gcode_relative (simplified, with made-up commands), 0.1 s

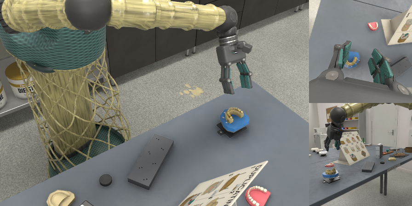R 818 125 1179, 52 -23 -82, -41 -91 0, 59. Base. Camera 1196 -724 1951, -48 54 -69, 75 67 0

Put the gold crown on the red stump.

G4 P0
